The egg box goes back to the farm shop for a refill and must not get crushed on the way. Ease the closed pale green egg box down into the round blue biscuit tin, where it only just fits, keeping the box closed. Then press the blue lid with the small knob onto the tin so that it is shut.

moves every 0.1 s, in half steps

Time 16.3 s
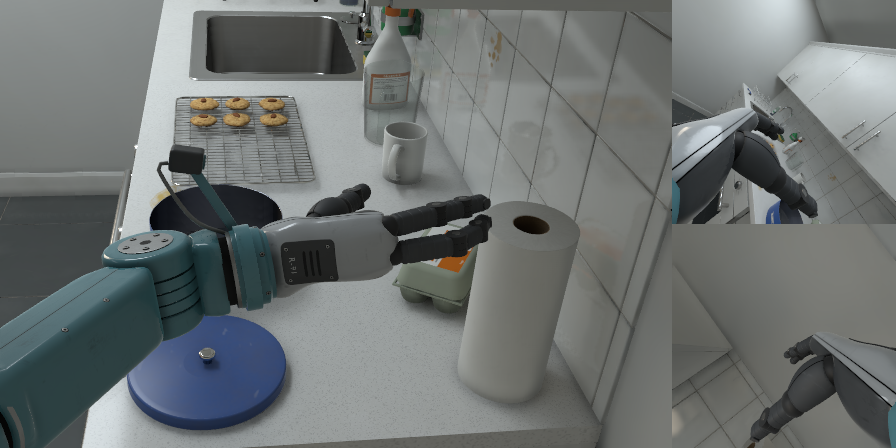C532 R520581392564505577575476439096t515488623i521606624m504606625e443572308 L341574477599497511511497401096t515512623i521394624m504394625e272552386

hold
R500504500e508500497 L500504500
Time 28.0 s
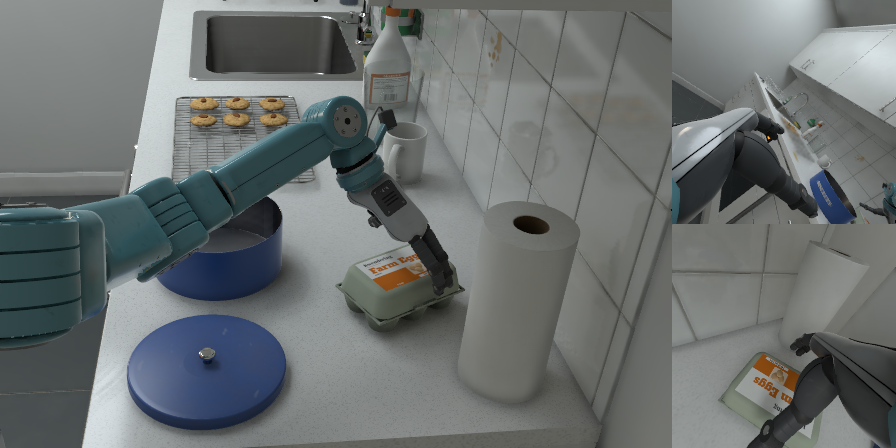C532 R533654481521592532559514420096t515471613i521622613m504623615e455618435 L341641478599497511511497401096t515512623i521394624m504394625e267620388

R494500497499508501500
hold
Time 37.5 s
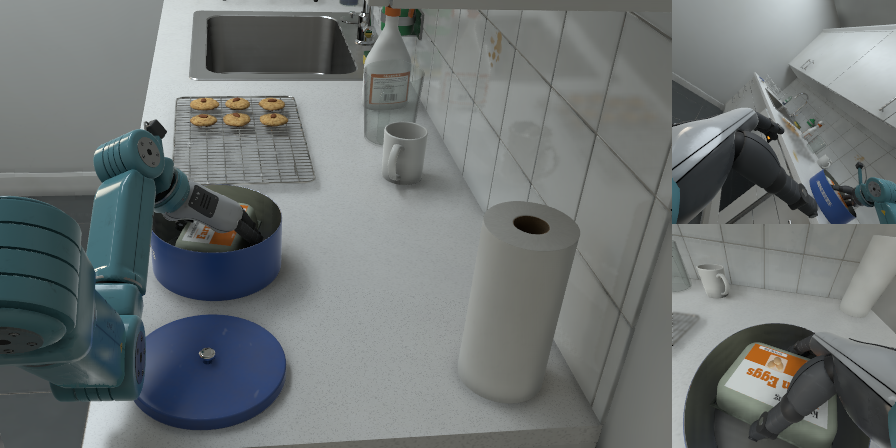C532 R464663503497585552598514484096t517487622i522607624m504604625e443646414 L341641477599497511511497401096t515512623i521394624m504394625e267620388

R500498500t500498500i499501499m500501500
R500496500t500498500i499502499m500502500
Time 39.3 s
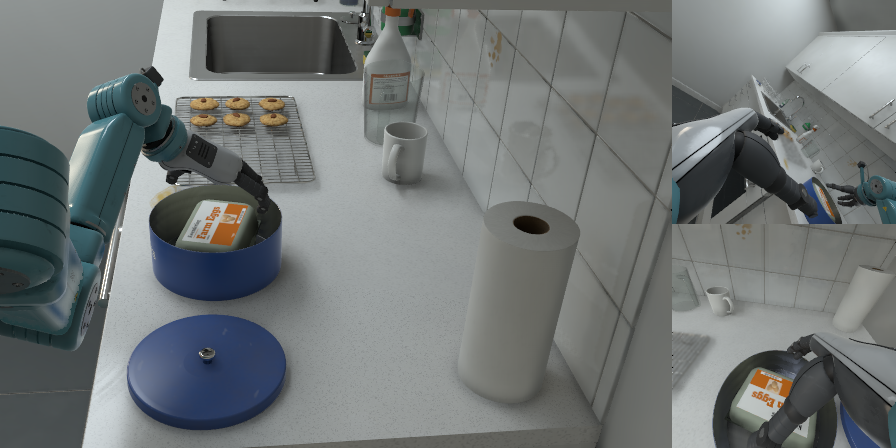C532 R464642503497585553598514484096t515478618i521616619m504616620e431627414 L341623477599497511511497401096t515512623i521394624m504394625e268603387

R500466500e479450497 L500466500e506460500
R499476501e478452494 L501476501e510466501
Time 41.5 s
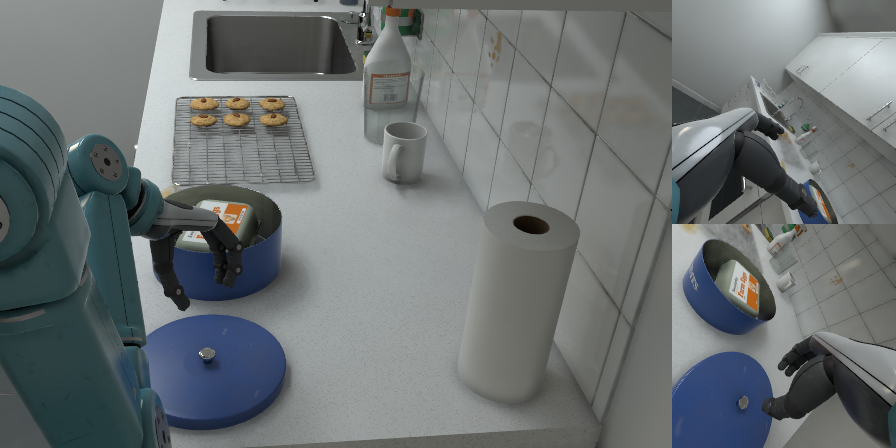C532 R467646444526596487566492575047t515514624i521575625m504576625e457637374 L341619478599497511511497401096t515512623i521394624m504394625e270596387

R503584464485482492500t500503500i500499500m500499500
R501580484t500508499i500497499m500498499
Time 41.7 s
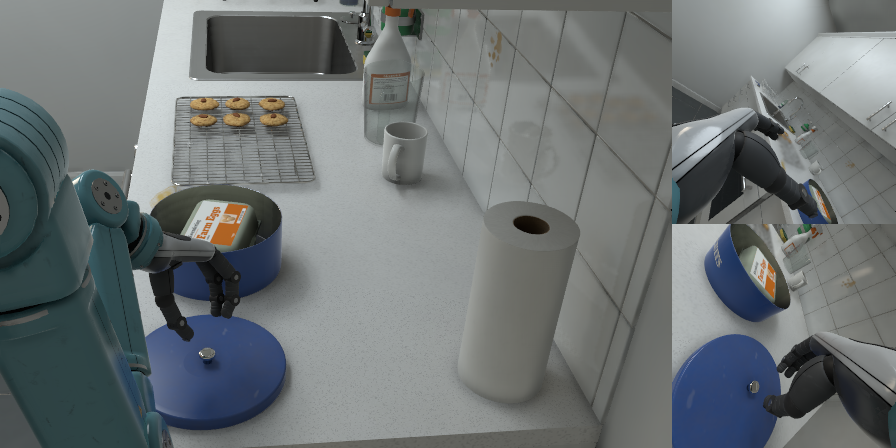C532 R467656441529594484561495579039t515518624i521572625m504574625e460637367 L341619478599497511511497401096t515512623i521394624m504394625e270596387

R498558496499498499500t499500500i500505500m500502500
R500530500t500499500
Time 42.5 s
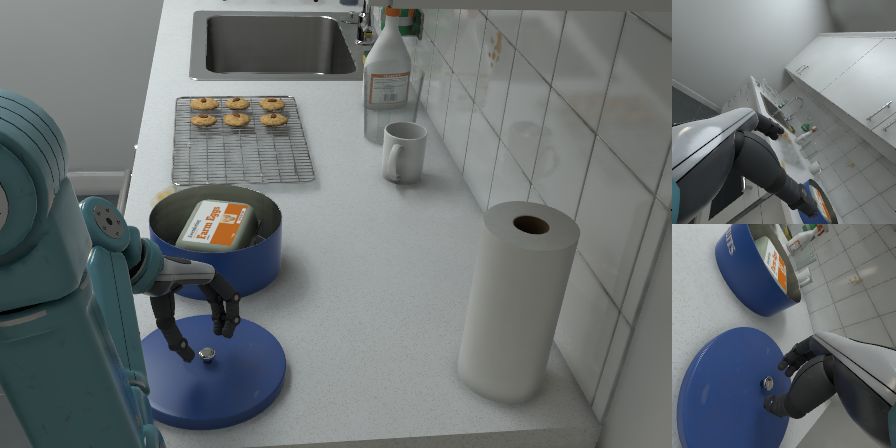C532 R467661441529594484561494579042t515518624i521576625m504576625e460638363 L341619478599497511511497401096t515512623i521394624m504394625e270596387

R500510503
R500512503
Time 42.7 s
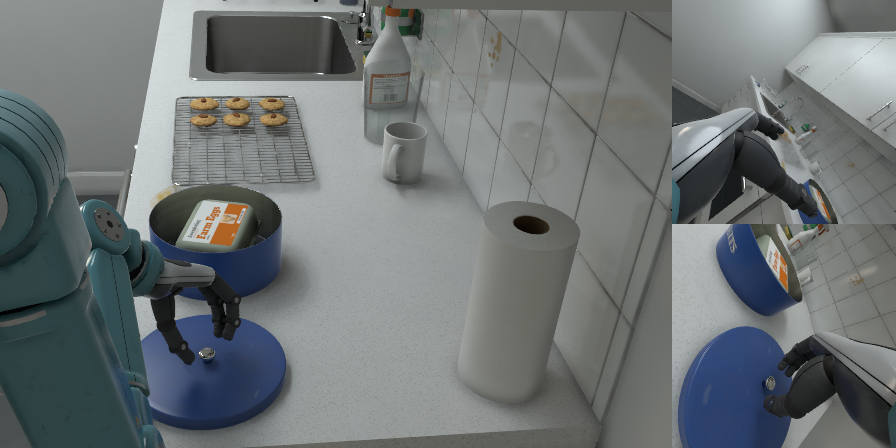C532 R467663441529594484561495579042t515518624i521576625m504576625e460638363 L341619478599497511511497401096t515512623i521394624m504394625e270596387

R499510501
R499512499
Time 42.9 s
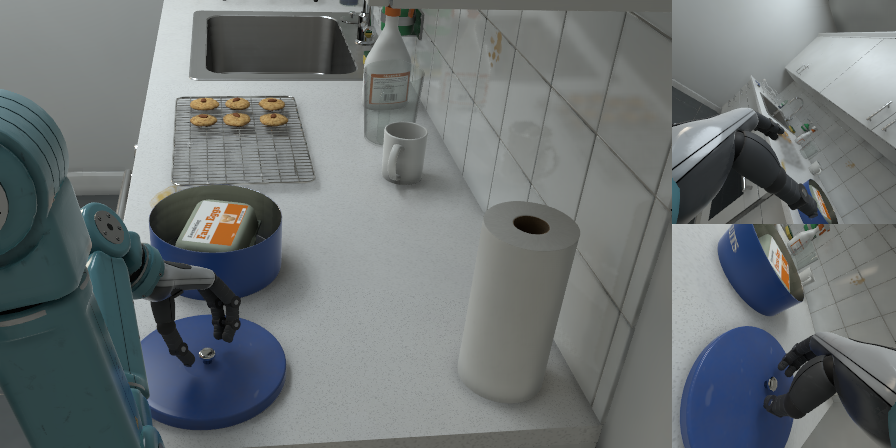C532 R467664441529594484561494579042t515518624i521576625m504576625e460638363 L341619478599497511511497401096t515512623i521394624m504394625e270596387

R500512500
R500512500
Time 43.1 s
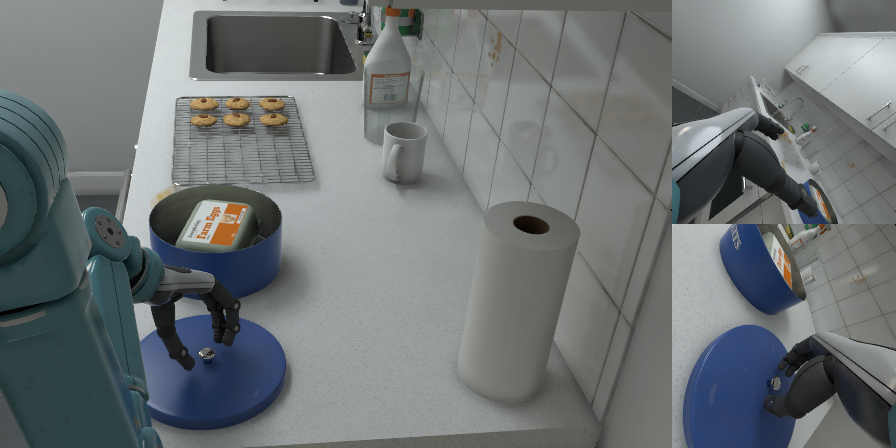C532 R467665441529594484561494579042t515518624i521576625m504576625e460638362 L341619478599497511511497401096t515512623i521394624m504394625e270596387

R500512500
R500512500
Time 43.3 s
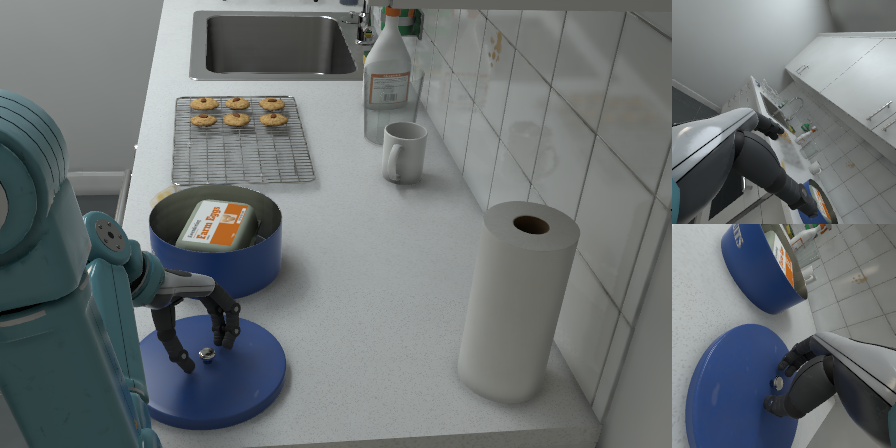C532 R467666441529594484561494579042t515518624i521576625m504576625e460638362 L341619478599497511511497401096t515512623i521394624m504394625e270596387

R500510500
R500500500
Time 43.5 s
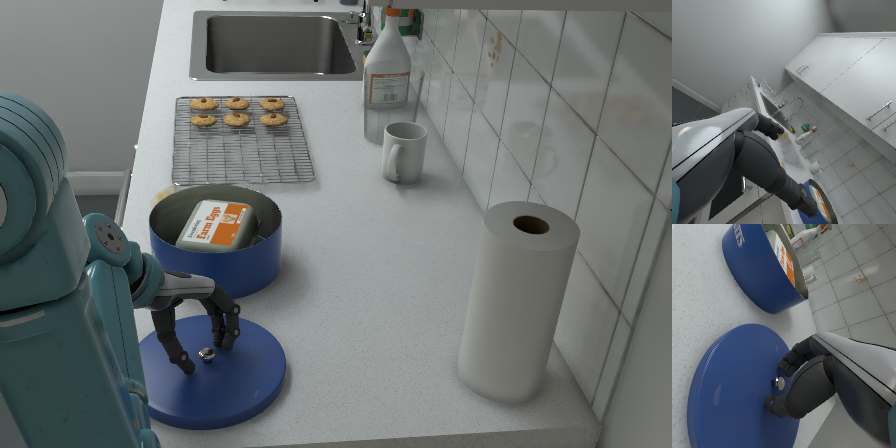C532 R466667442529594484561494579042t514519624i521576625m504576625e460638362 L341619478599497511511497401096t515512623i521394624m504394625e270596387

hold
hold
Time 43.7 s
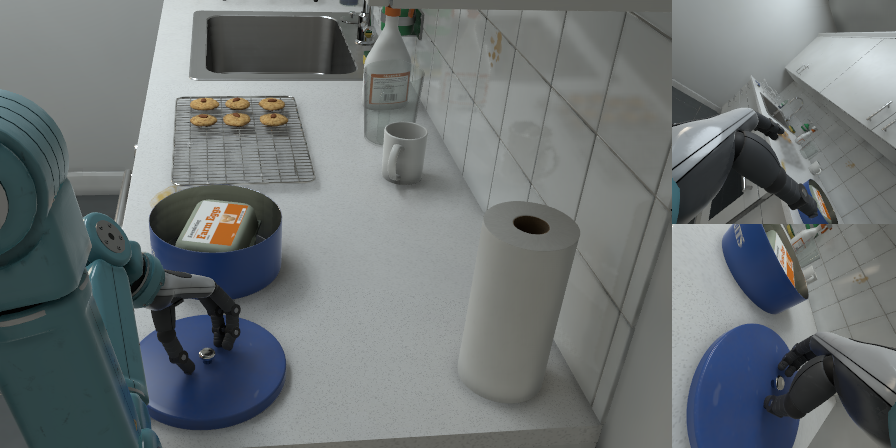C532 R467667441529594484561495579042t515518624i521576625m504576625e460638362 L341619478599497511511497401096t515512623i521394624m504394625e270596387

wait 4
Rt500505500i500496500m500496500
hold
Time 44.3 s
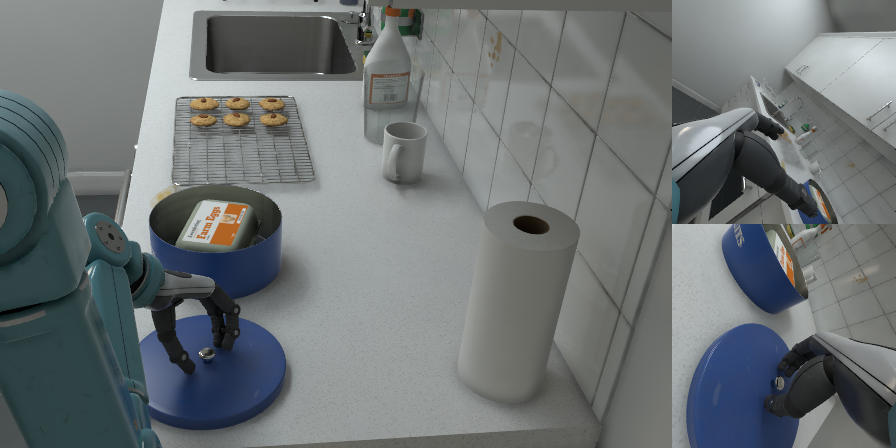C532 R467667441529594484561495579039t515520624i521574625m504574625e460638362 L341619478599497511511497401096t515512623i521394624m504394625e270596387

Rm500496500
Rt500504500i500496500m500496500
Rm500496500
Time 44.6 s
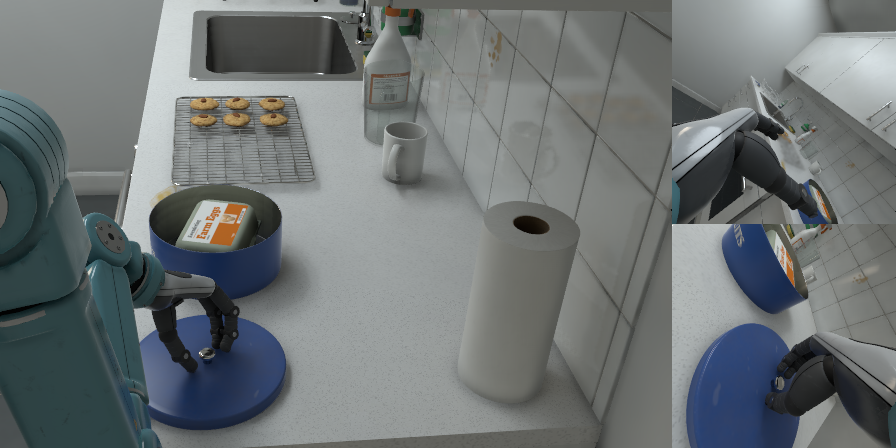C532 R467667441529594484561494579033t515523624i521571625m504571625e460638362 L341619478599497511511497401096t515512623i521394624m504394625e270596387

Rt500503500i500496500m500496500
Rt500503500i500497500m500496500
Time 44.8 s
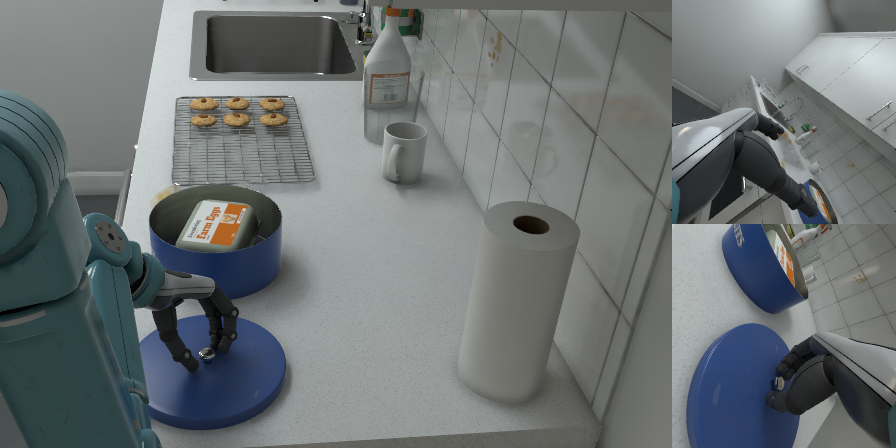C532 R467667441529594484561494579029t515525624i521569625m504568625e460638362 L341619478599497511511497401096t515512623i521394624m504394625e270596387

Rt500504500i500497500m500496500
Rt500504500i500497500m500496500
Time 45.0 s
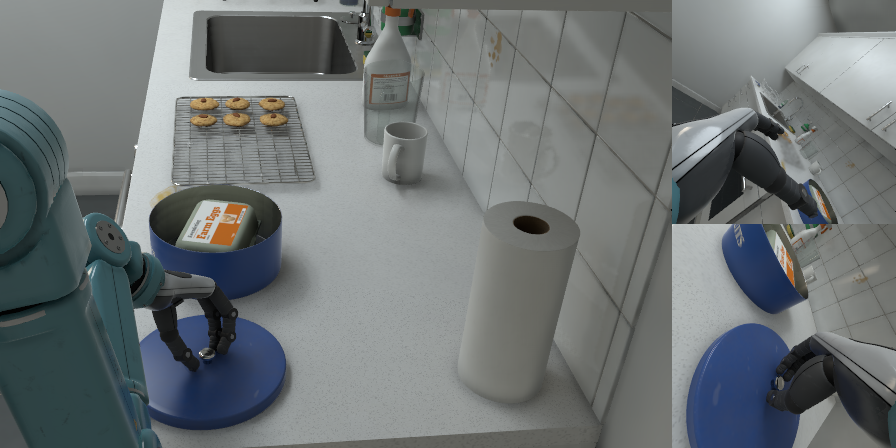C532 R467667441529594484561494579025t515526624i521567625m504566625e460638362 L341619478599497511511497401096t515512623i521394624m504394625e270596387

Rt500504500i500497500m500496500
Rt500504500i500497500m500496500
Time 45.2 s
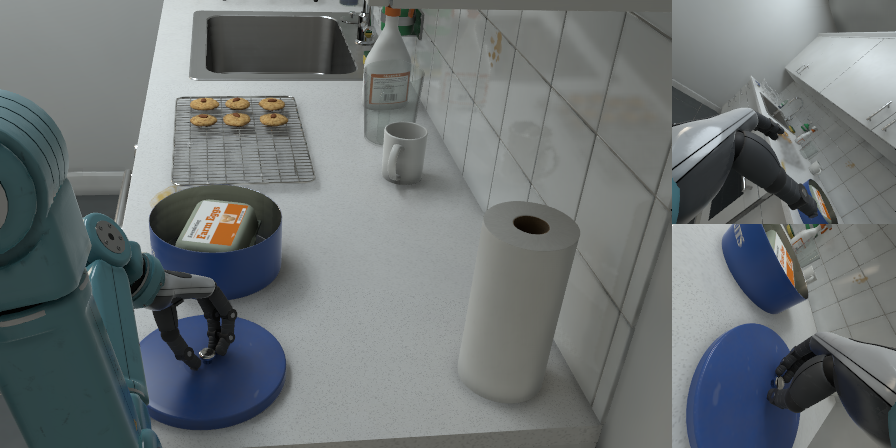C532 R467667441529594484561494579020t515529624i521565625m504563625e460638362 L341619478599497511511497401096t515512623i521394624m504394625e270596387

Rt500504500i500497500m500496500
Rt500504500i500497500m500496500
Rt500499500i500499500m500501500
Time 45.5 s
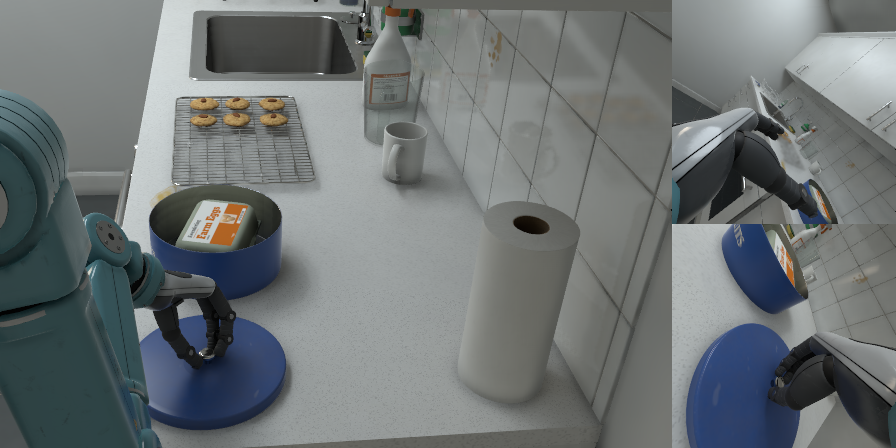C532 R467667442529594484561494579016t515530625i521563625m504561625e460638362 L341619478599497511511497401096t515512623i521394624m504394625e270596387

Rt500507498i500497499m500498499
Rt501514495i500492497m500496498
Rt502519493i499489496m500494497
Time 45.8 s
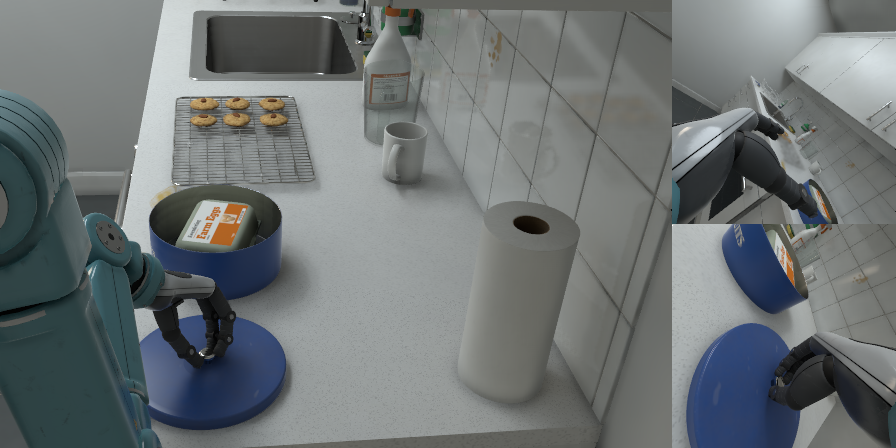C532 R467667441529594484561494579013t515533624i521562625m504560625e460638362 L341619478599497511511497401096t515512623i521394624m504394625e270596387

Rt501512496i499493498m500496498
R500486500t501511497m500496499
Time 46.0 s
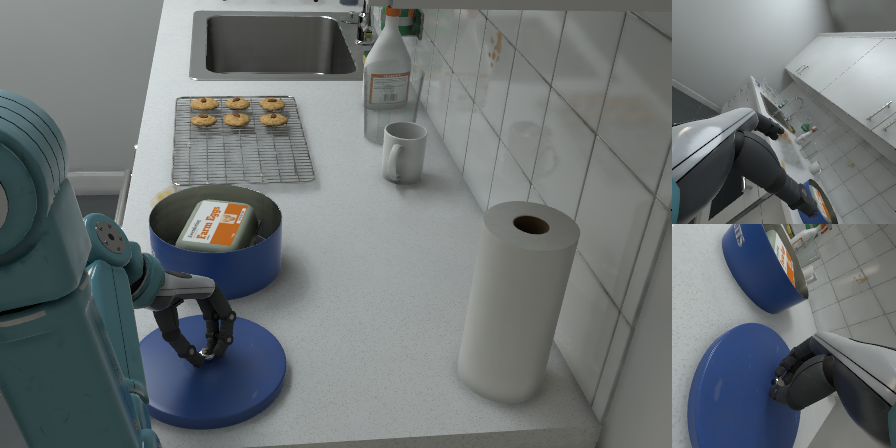C532 R467667441529594484561495579013t516533623i521562625m504560624e460638361 L341619478599497511511497401096t515512623i521394624m504394625e270596387

R500466500
R500440500i500492498
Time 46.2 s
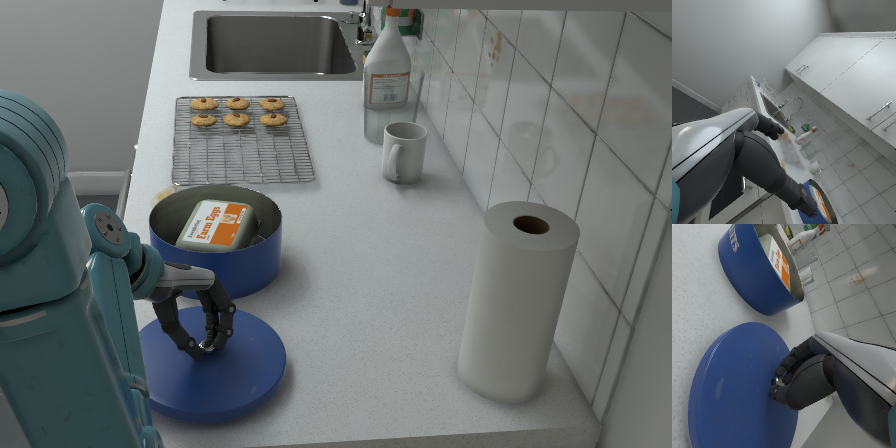C532 R467662441529594484561494579013t516533624i521563625m504560625e460638362 L341619478599497511511497401096t515512623i521394624m504394625e270596387

R501418501
R500406503t501513496i500491497m501495498
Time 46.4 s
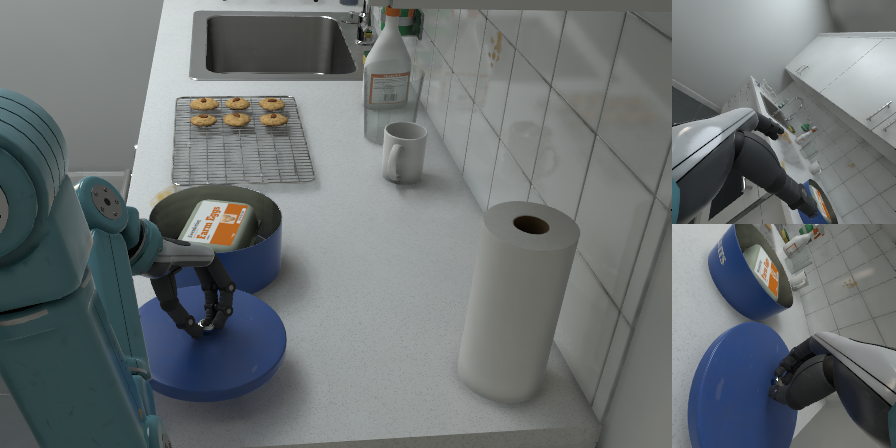C532 R467653442529594485561494579013t516533624i521562625m504560625e460637366 L341619478599497511511497401096t515512623i521394624m504394625e270596387

R500404506t501515495i499490496
R498416526t501517494i499489496m501494497e476496573
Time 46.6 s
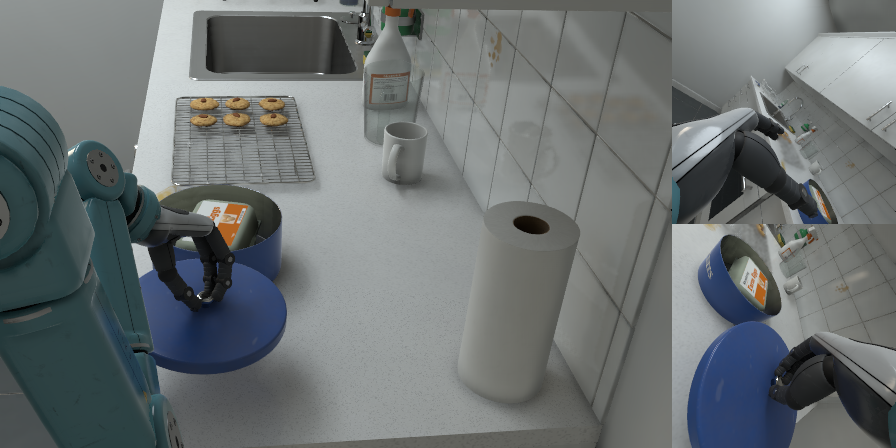C532 R467643443529594485561494579012t516533624i521562625m504560625e460637372 L341619478599497511511497401096t515512623i521394624m504394625e270596387

R497436554e456492587
R492458580e457484591
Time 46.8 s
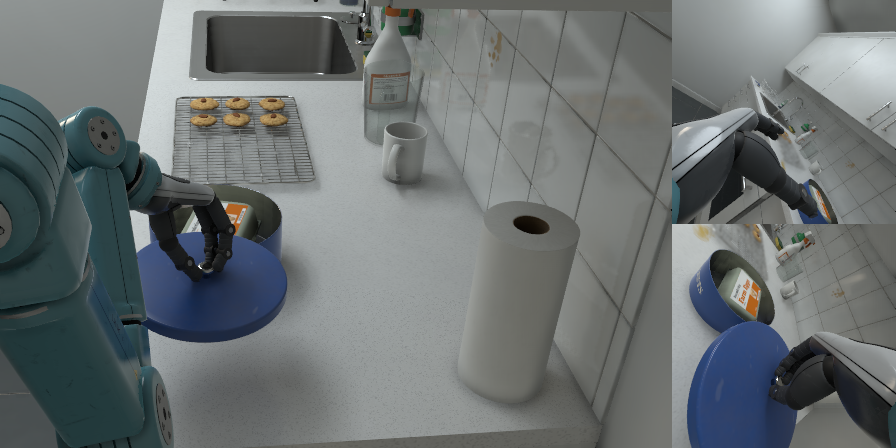C532 R466637449529594484561495579012t516533624i521562625m505560625e456636381 L341619478599497511511497401096t515512623i521394624m504394625e270596387

R493472591
R493482594
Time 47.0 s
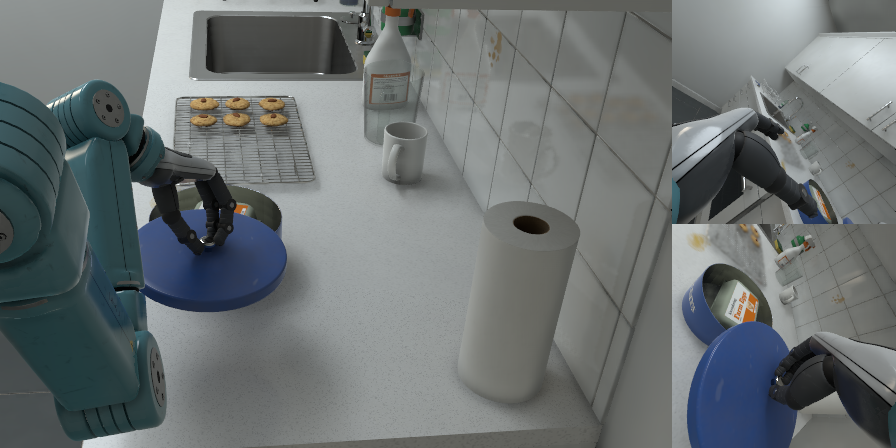C532 R466634459529594484561495579012t516533624i521562625m505560625e453634390 L341619478599497511511497401096t515512623i521394624m504394625e270596387

R491488595
R492494598501500501500
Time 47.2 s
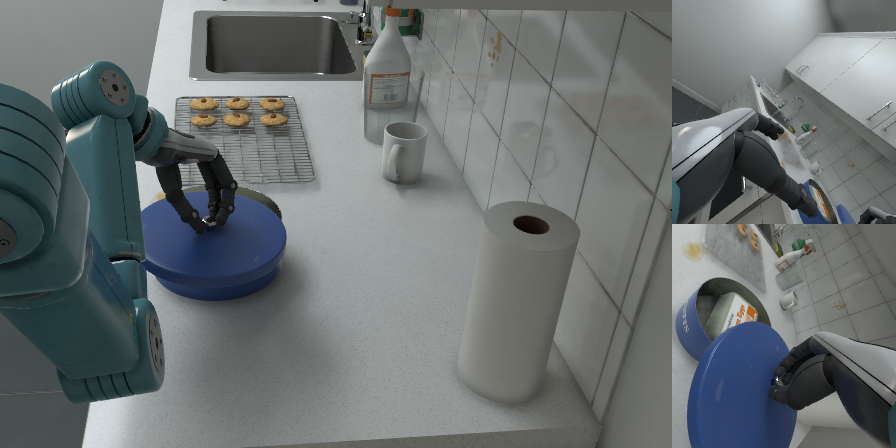C532 R465633469529594483561495579012t516533624i521562625m505560625e451630399 L341619478599497511511497401096t515512623i521394624m504394625e270596387

R492500598
R492508598
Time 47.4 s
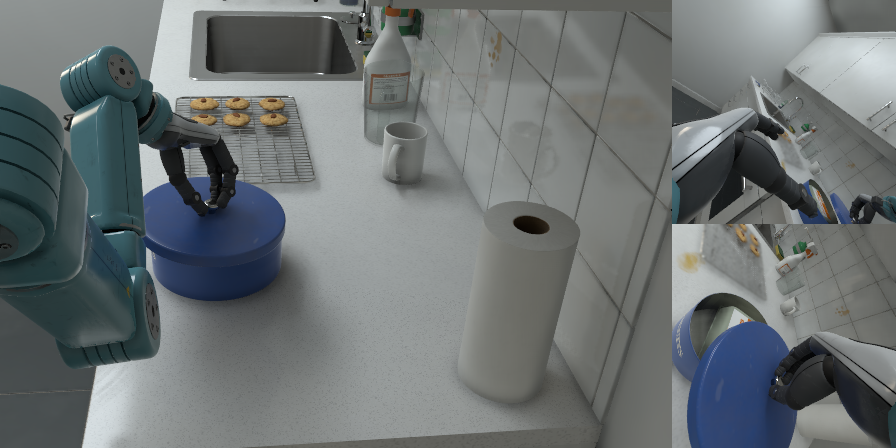C532 R464633480528594483562496579012t516533624i521562625m505560625e449626406 L341619478599497511511496401096t515512623i521394624m504394625e270596387

R491512595
R491518592
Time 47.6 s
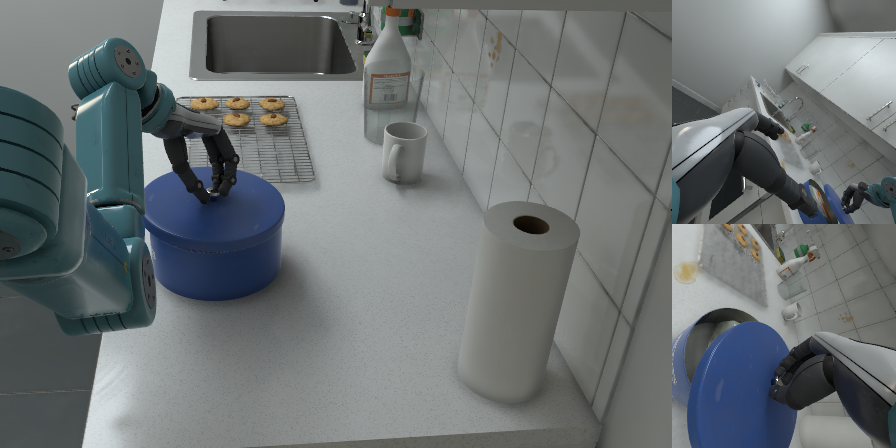C532 R463635490528594483562496579012t516533624i521562625m505560625e447621412 L341619478599497511511497401096t515512623i521394624m504394625e270596387

R491522587
R495528568
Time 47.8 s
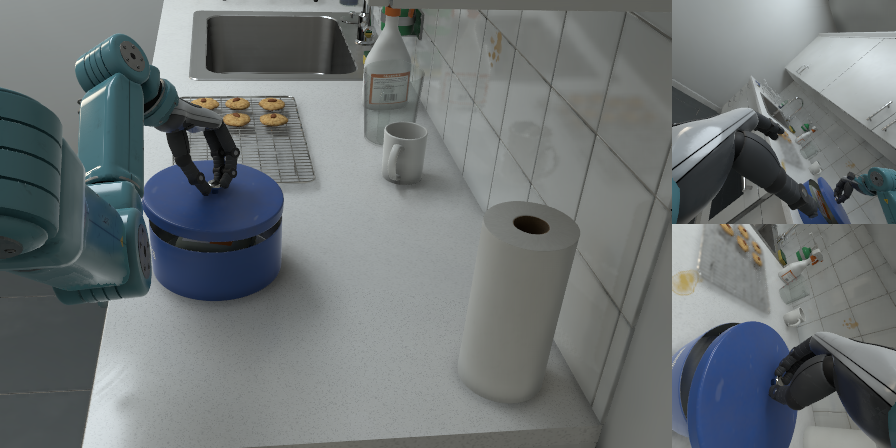C532 R463637499528594483562496579012t516533624i521562625m505560625e445616418 L341619478599497511511496401096t515512623i521394624m504394625e270596387

R498530541
R499524518
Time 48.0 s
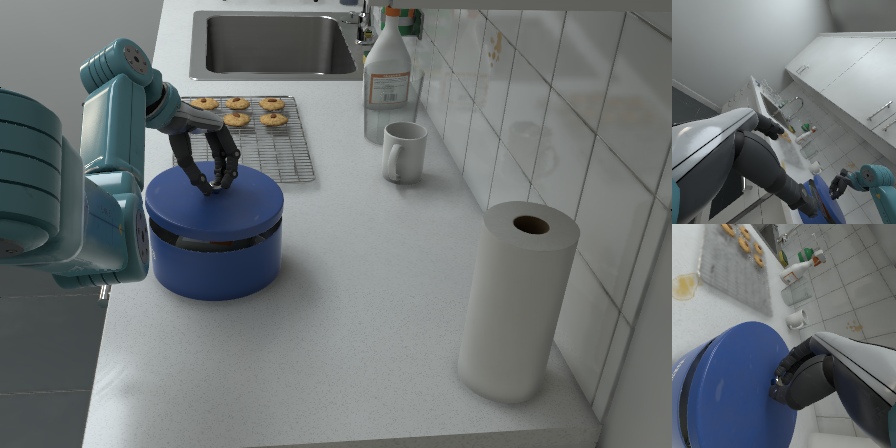C532 R463640502528594483562496579012t516533624i521562625m505560625e444613421 L341619478599497511511496401096t515512623i521394624m504394625e270596387

R499512507
R499504501
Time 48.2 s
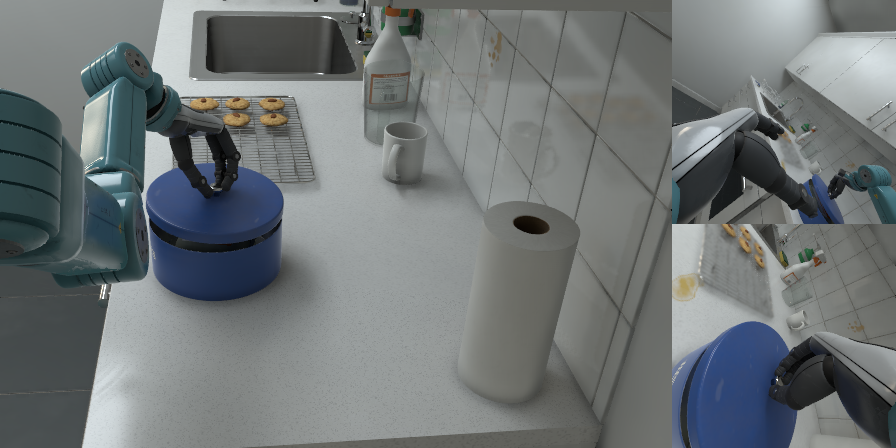C532 R462641503528594484562495579012t516533624i521562625m505560625e444613421 L341619478599497511511497401096t515512623i521394624m504394625e270596387

hold
hold
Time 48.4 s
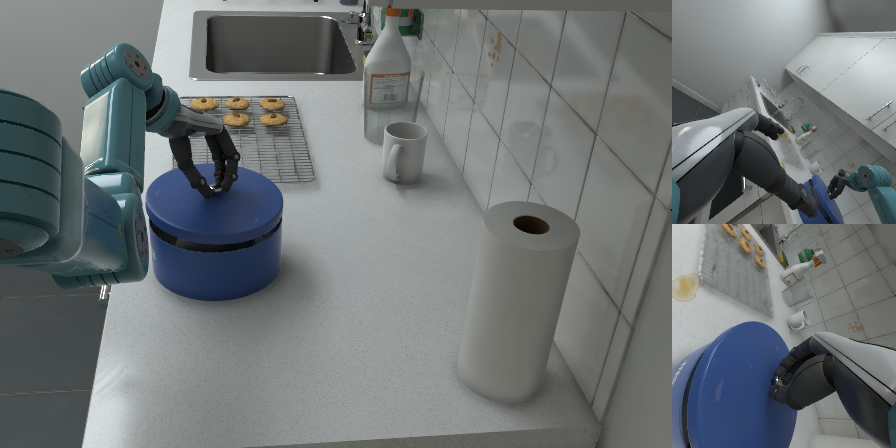C532 R462641503528595484561495579012t516533624i521562625m505560625e444613421 L341619478599497511511497401096t515512623i521394624m504394625e270596387

R500504500500500497500
R500508500498500496500
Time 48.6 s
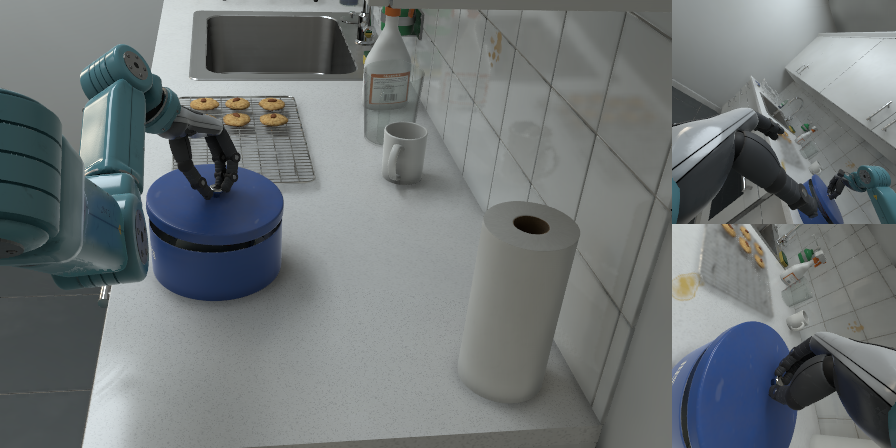C532 R462642503530594484561494579012t516533624i521562625m505560625e444613421 L341619478599497511511497401096t515512623i521394624m504394625e270596387

R497510500497500494500
R497510500498500493500
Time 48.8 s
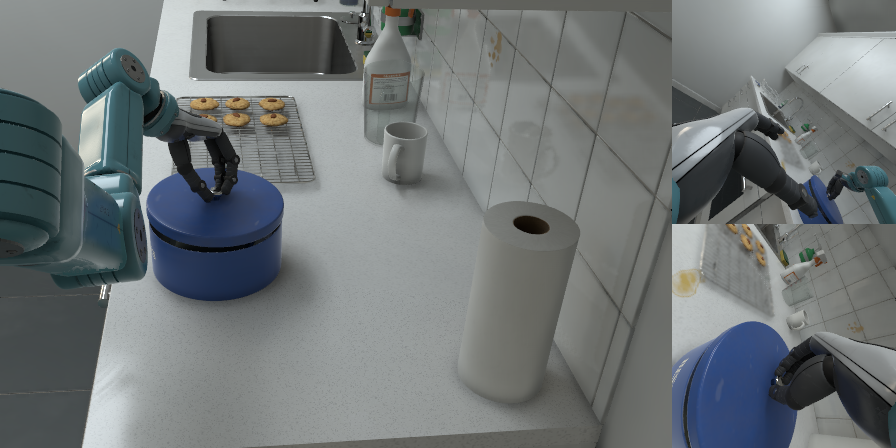C532 R462643503532593483561494579012t516533624i521562625m505560625e444613421 L341619478599497511511497401096t515512623i521394624m504394625e270596387

R497512500498500493500
R499512499
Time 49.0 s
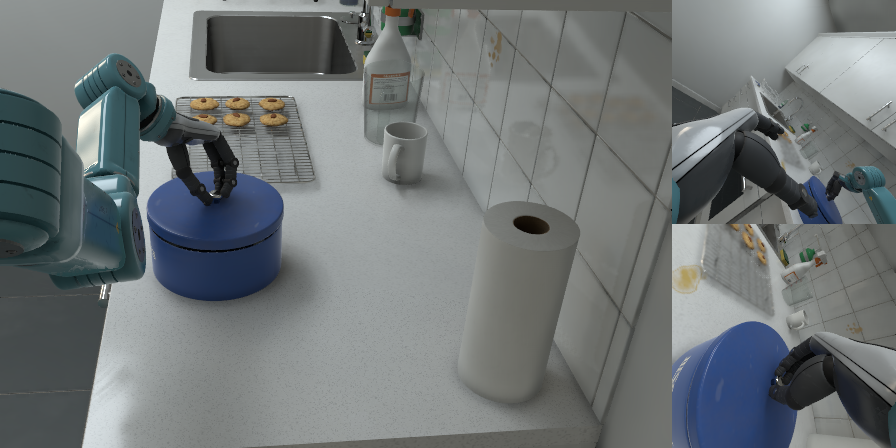C532 R462644503534592482561493579012t516533624i521562625m505560625e444613421 L341619478599497511511497401096t515512623i521394624m504394625e270596387

R500510500
R500512500
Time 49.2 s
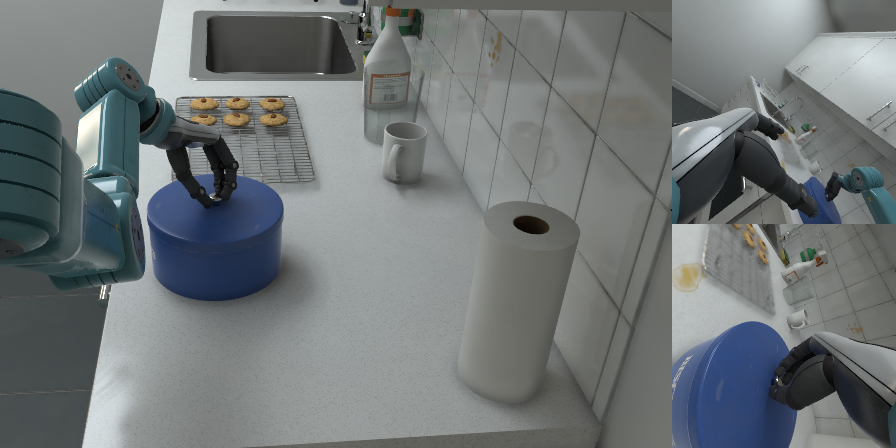C532 R462645503534592482561493579012t516533624i521562625m505560625e443613421 L341619478599497511511497401096t515512623i521394624m504394625e270596387

R500512500
R500510500
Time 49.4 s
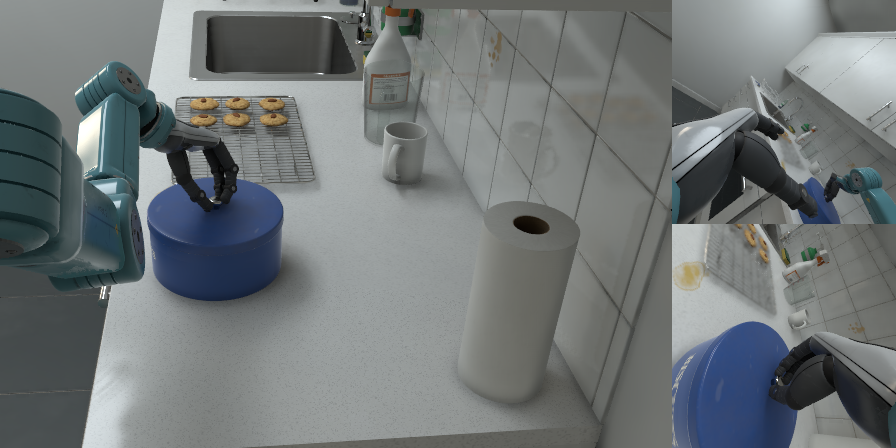C532 R462647503534592482561493579012t516533624i521562625m505560625e443613421 L341619478599497511511497401096t515512623i521394624m504394625e270596387

R500510500
R500512500
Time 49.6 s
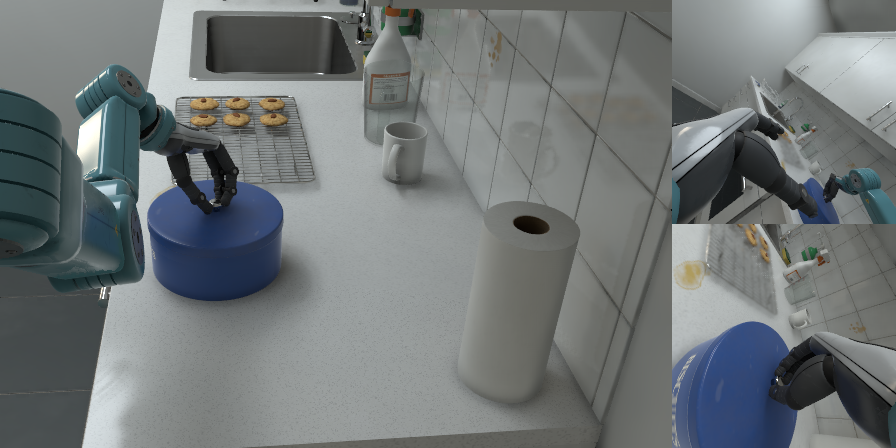C532 R462648503534592482561493579012t516533624i521562625m505560625e443614420 L341619478599497511511497401096t515512623i521394624m504394625e270596387

R500512500
R500510500
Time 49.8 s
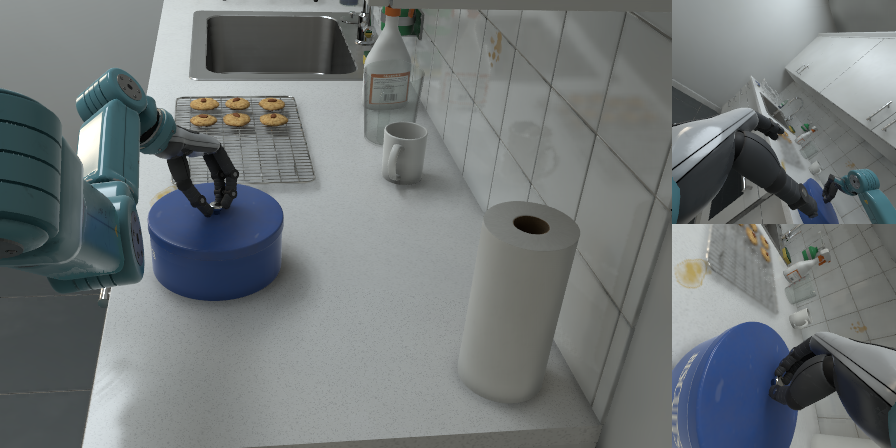C532 R462649503534592482561493579012t515533624i521562625m505560625e443614420 L341619478599497511511497401096t515512623i521394624m504394625e270596387

R500512500
R500516500
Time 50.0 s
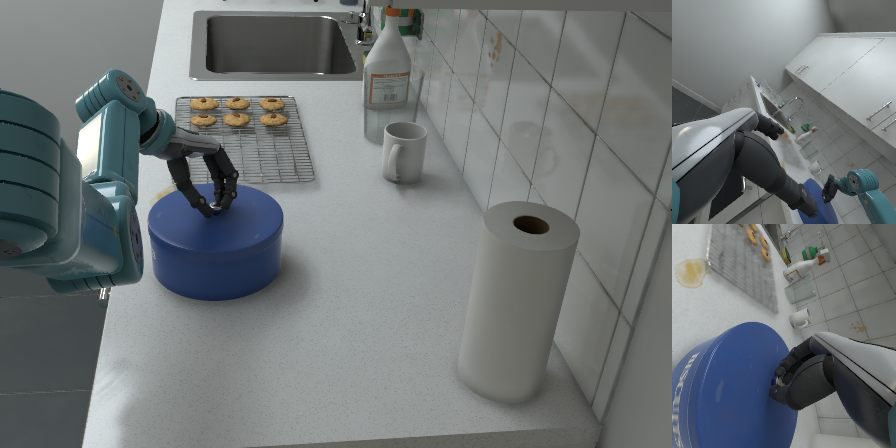C532 R462649503534592482561492579012t515533624i521562625m505560625e443614420 L341619477599497511511497401096t515512623i521394624m504394625e270596387

R500518500499498499500
R501500501500500500500
